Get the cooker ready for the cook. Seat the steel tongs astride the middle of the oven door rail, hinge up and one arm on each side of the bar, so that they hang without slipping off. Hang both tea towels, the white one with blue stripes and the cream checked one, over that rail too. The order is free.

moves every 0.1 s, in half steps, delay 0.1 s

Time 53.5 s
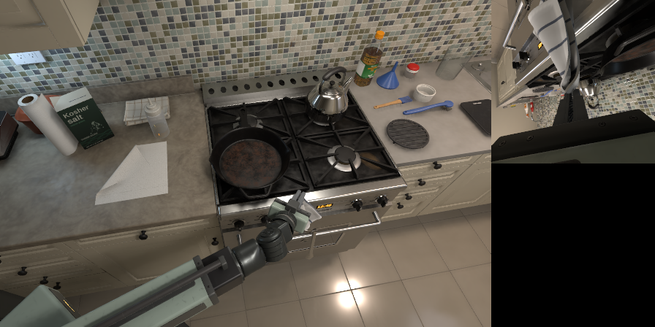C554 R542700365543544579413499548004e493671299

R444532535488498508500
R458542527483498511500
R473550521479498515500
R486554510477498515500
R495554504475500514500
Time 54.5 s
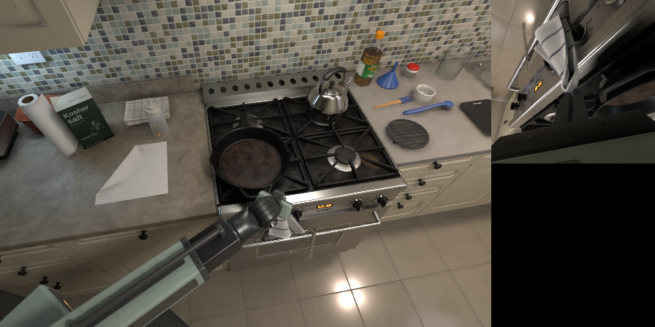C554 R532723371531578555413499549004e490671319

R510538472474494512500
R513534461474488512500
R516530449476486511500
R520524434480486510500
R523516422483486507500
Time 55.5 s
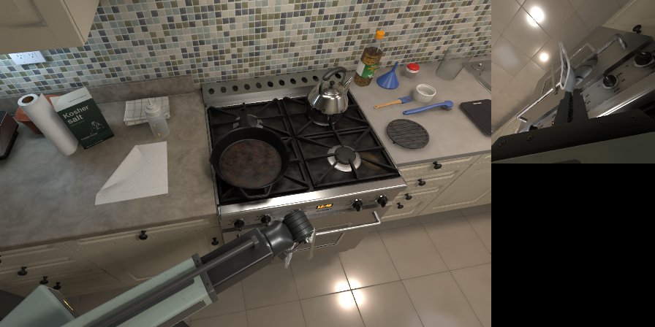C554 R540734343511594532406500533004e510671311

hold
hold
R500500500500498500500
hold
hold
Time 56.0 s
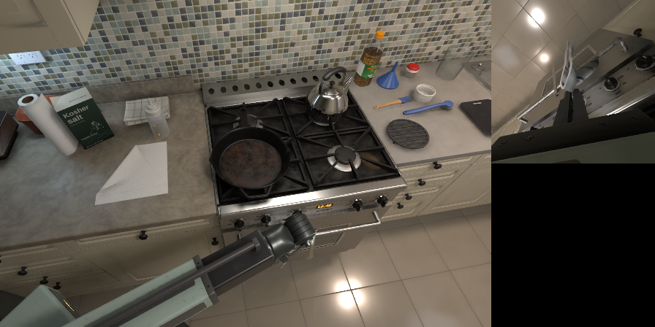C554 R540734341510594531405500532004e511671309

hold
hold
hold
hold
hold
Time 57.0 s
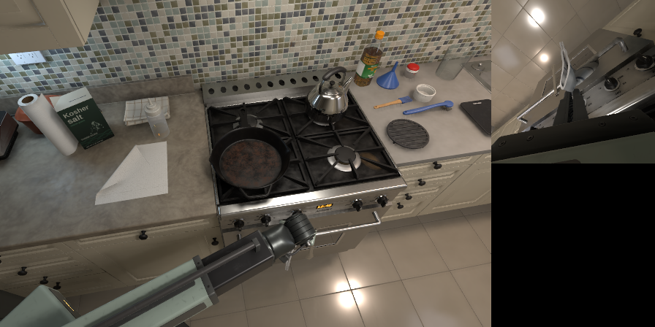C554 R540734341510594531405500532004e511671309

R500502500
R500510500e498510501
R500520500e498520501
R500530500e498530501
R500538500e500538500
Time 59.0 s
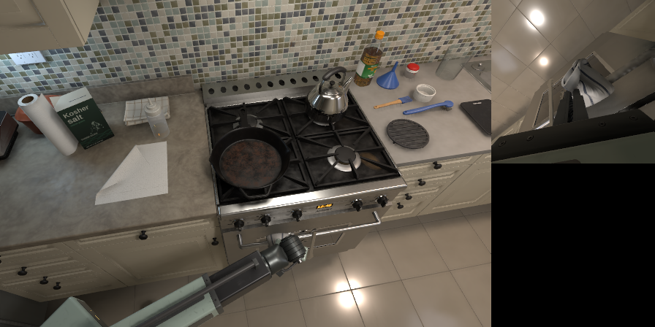C554 R540774341510595530405500532004e511709310

R500554500e500546500
R500554500e498544501
R500556500e501544502
R500556500e501544502
R500556500e499546502
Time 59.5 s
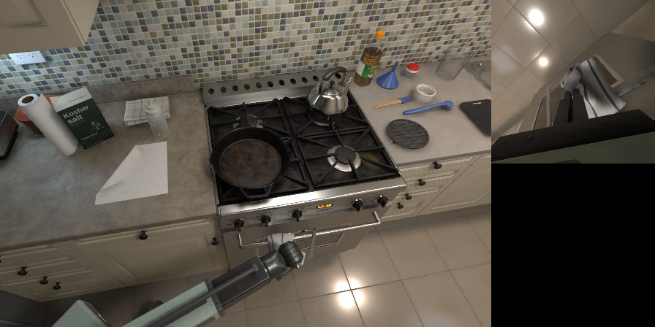C554 R540787342510595530405500532004e511722310

R500556500e498544501
R500552500e498546499
R499542498e496544493
R499532498e496534495
R500516500e498518499
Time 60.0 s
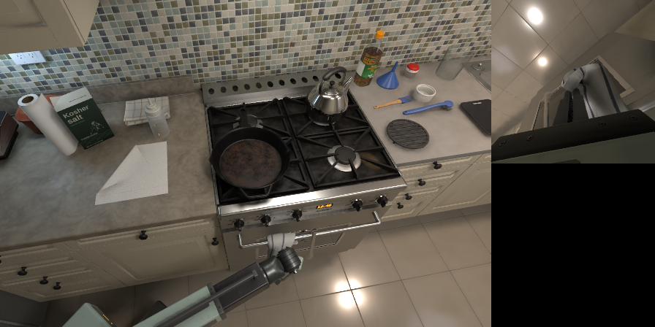C554 R540799341510594531405500532004e511734310

hold
R500500500
hold
hold
hold
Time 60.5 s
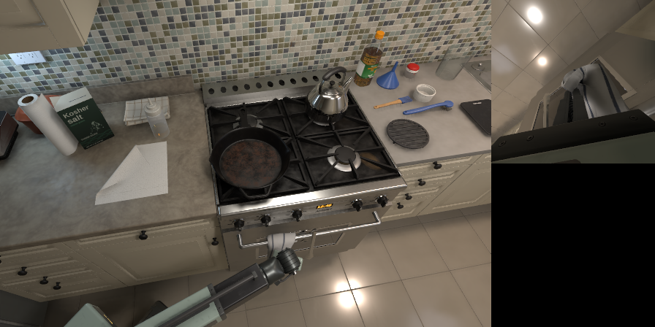C554 R540800342510594531405500532004e511736309

hold
hold
hold
hold
hold
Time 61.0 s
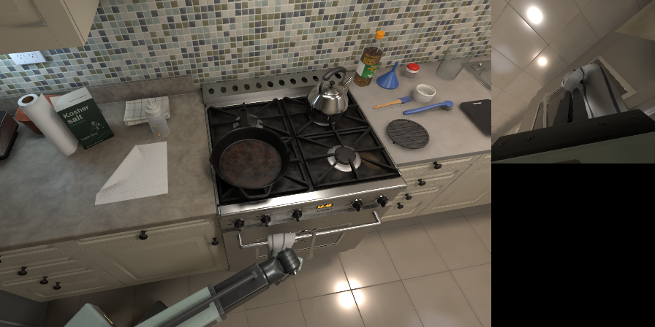C554 R540800342510594531405500532004e511736310

hold
hold
hold
hold
hold
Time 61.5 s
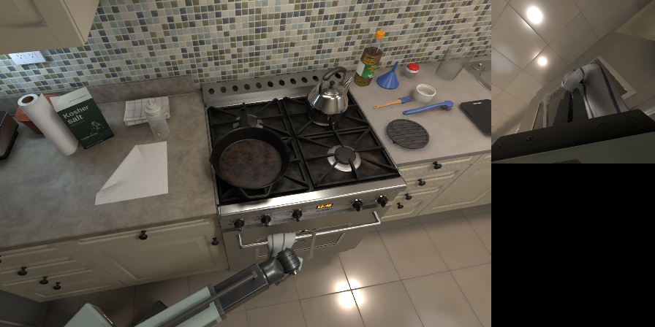C554 R540800342510594531405500532004e511736309

hold
hold
R500500500500500500532
hold
hold
hold
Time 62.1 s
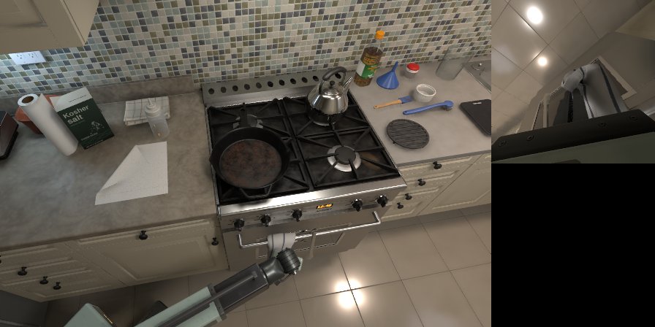C554 R540800342510594531405500532010e511736309

hold
hold
R499498496504500499500
R500492492510500497500
R500482487519500494500
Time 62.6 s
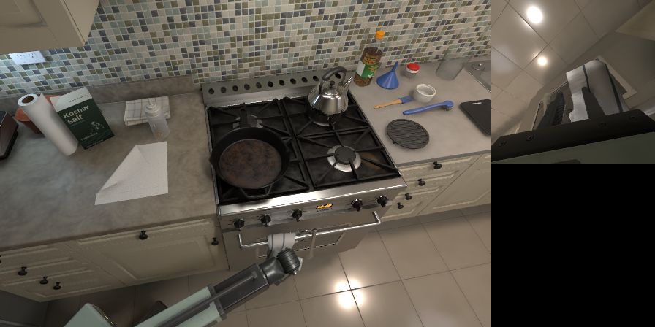C554 R540800341510594532405500532036e511737309

R501470481527502492500
R500462473532504488500
R498454465535506485500
R494452460533508486500
R491454457528510490500
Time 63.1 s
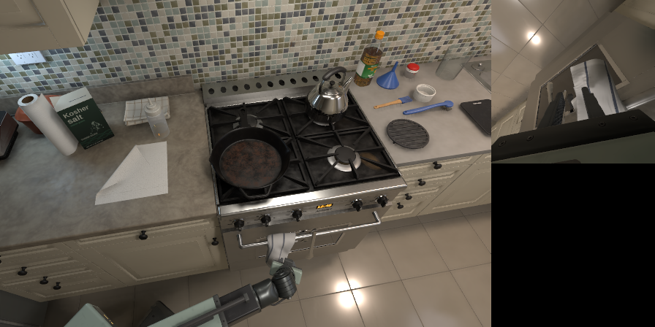C554 R540792335519582553406500534036e504737291

R491464461522510491500
R493472469515508494500
R495484483509504495500
R500492492
R500498500
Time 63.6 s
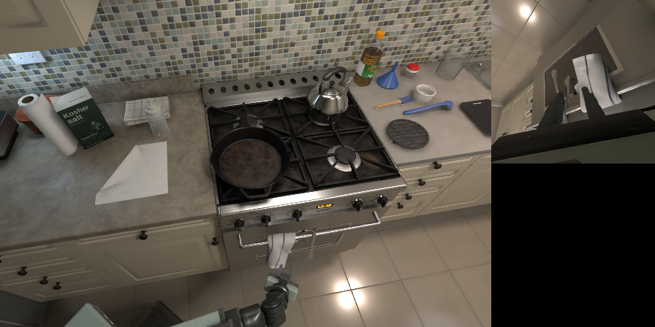C554 R538783326529570565409500541036e494737276

hold
hold
hold
hold
hold
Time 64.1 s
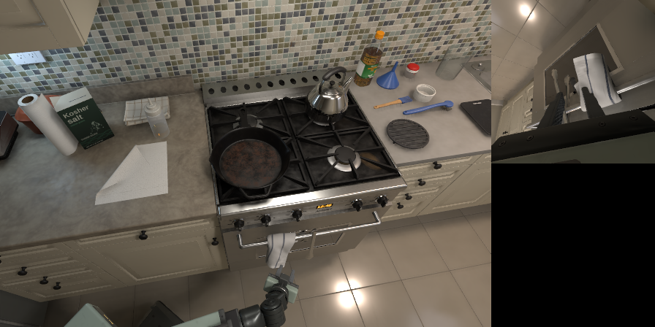C554 R538783326530569566409500541036e494737276

hold
hold
hold
hold
hold
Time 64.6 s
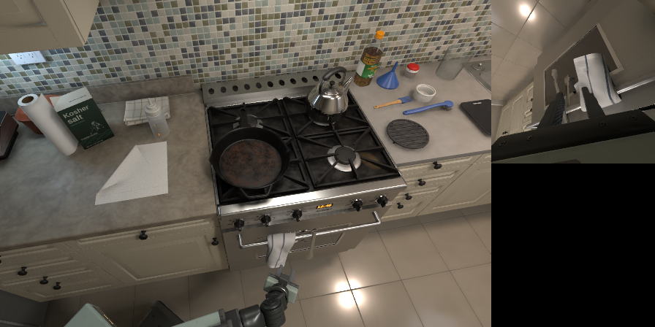C554 R538783326530569566409500541036e494737276

hold
hold
hold
hold
hold
R500494500e502494499
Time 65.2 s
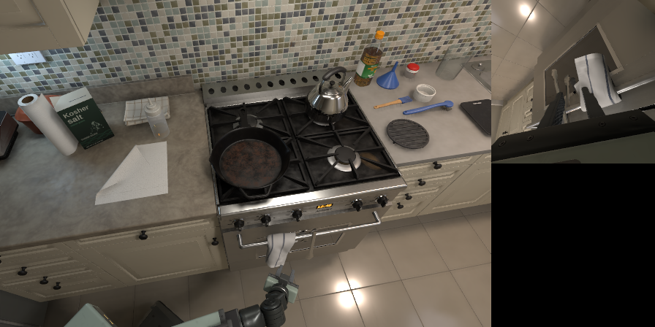C554 R538783326530569566409500541036e494737276

R500484500e502484499
R500474500e500474500
R500466500e500466500
R500456500e499460498
R500448500e499456496
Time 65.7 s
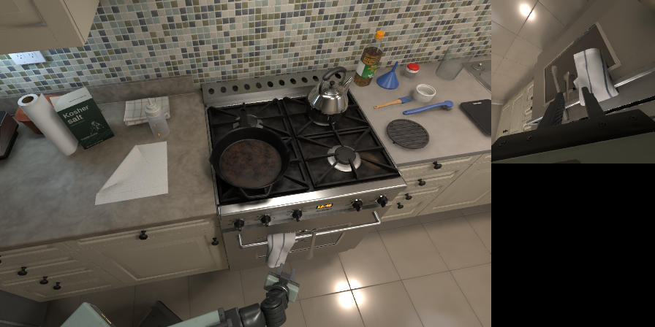C554 R538777326529569566409500541036e494732276

R500440500e498454492
R500442500e498456494
R500448500e499456498
R500448500e499456498
R500450500e500456500
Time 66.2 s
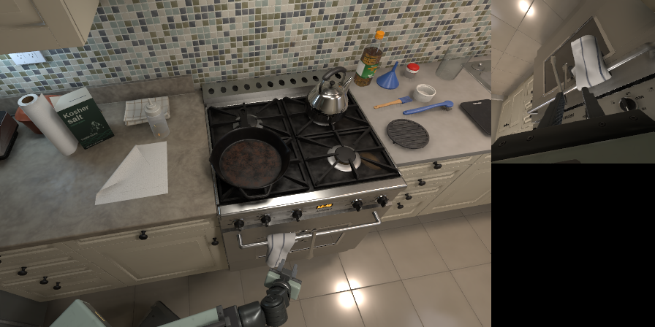C554 R538764326530568567409500541036e494719275

R500450500e500456500
R500450500e500454500
R500448500e500454500
R500446500e499456498
R500446500e499454498
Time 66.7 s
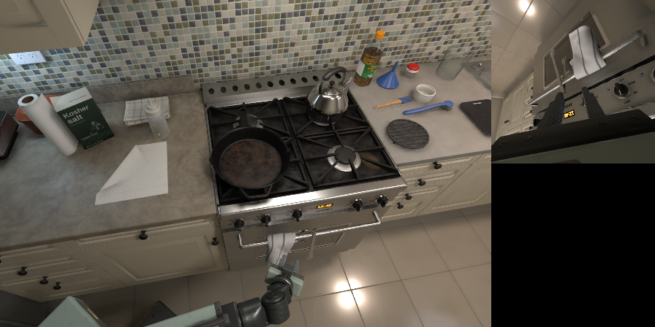C554 R538751326530568567409500541036e494707275

R500448500e500456500
R500448500e500456500
R500450500e500454500
R500450500e500454500
R500448500e500454500
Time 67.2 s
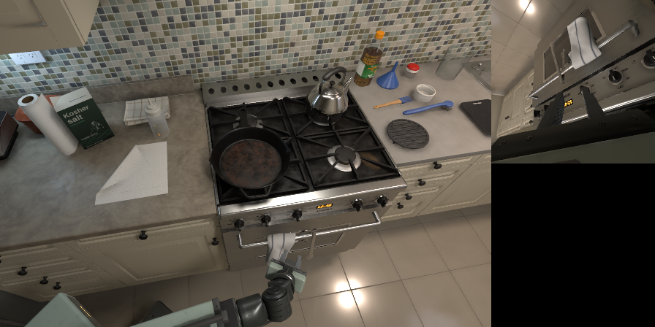C554 R538739326530568567409500541036e494694275

R500448500e499456498
R500448500e500454500
R500450500e500454500
R500456500e503456503
R500464500e504458505
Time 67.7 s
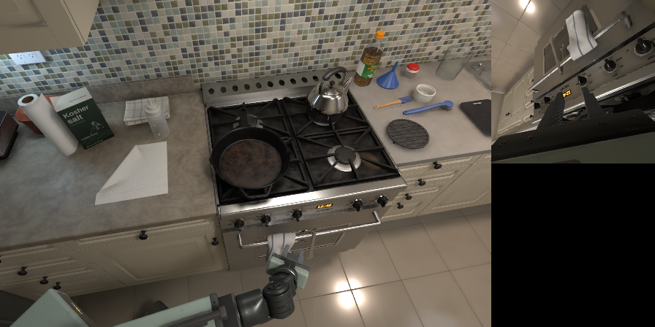C554 R538727326530569566409500541036e494682275

R500476500e503474503
R500490500e501490502
hold
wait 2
R501500502500500500503
R505502515498506499500
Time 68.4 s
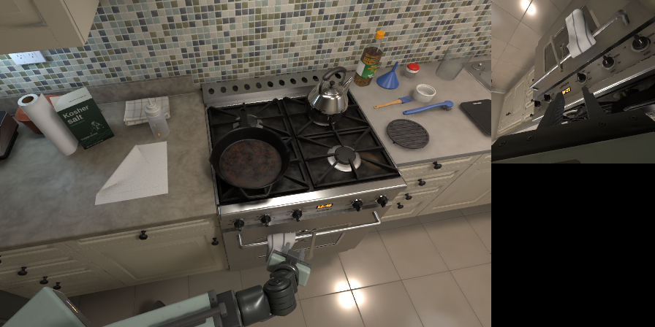C554 R538722326530570566409500541036e494676276

R507502531497514497500
R510500553496522493500
R510494570497526488503
R507482588501526483500
R501468596506524479500
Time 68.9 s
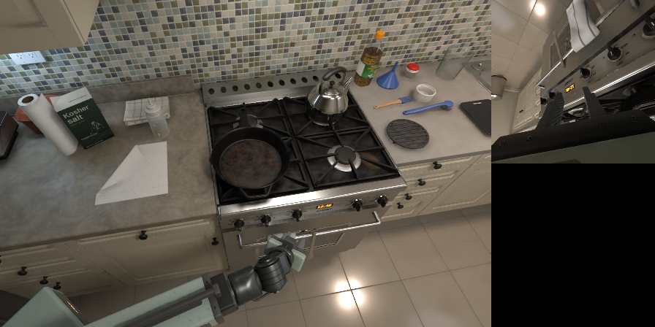C554 R540723337542570558415506553039e489676288

R492458598510520478500
R483452599515514479500
R472450596517508480500
R461452595518502484500
R451458594517498487500
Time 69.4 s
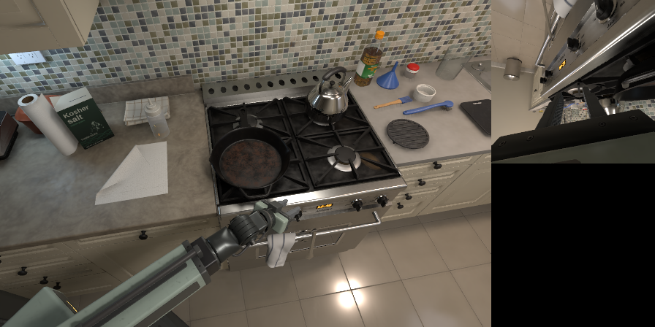C554 R537713362562555556427514567039e476676310

R446466591514496492500
R437470590513492494500
R434474586513490496500
R429480584510490497500
R423484584508488500500
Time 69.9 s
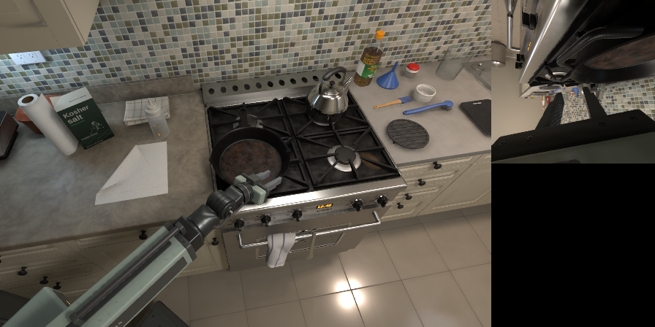C554 R522704387564542565425512566039e463676325

R421488578509488502500
R418492574507488502500
R415496571503488503500
R412500570504488505500
R409504567502486506500
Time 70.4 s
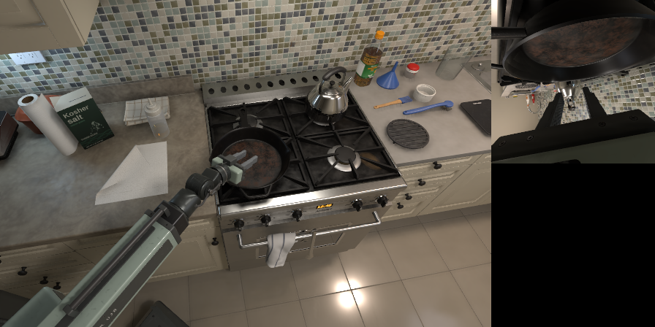C554 R501702408557538573419507559039e449676338

R408508563500486506500
R405510560498488507500
R404514556496488507500
R402516550496488507500
R399518547494486508500
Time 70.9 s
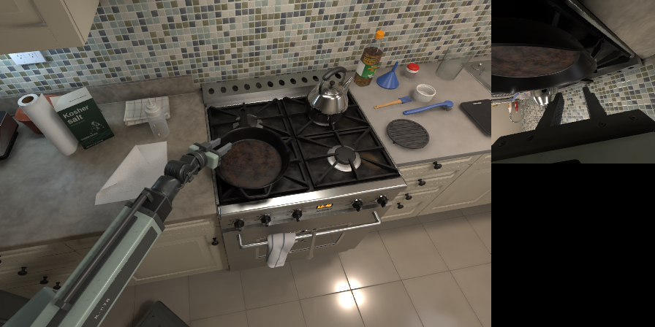C554 R476704424546542578413503550039e435676349

R398522543492486509500
R397524541492488509500
R396524535490488509500
R395526531490488507500
R396526529488488508500
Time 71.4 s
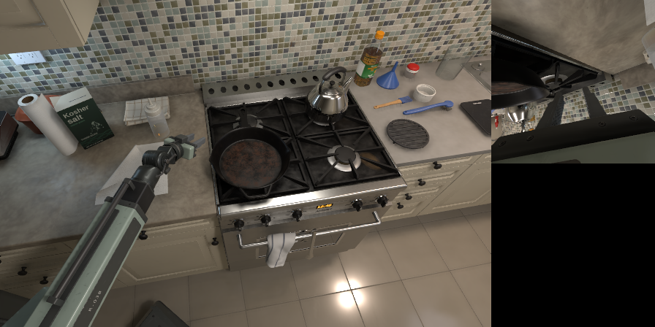C554 R449709436535550579408499540039e419676359

R393526528488488508500
R393524526488488508500
R393522526490490507500
R393522526489490505500
R393520526489490505500
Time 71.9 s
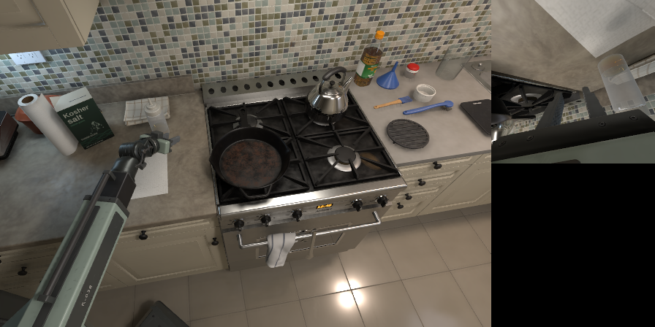C554 R421716443524559577405497532039e402676367

R395518527491492505500
R396514531491492505500
R398512537
R402508544497496503500
R409500560501500504500
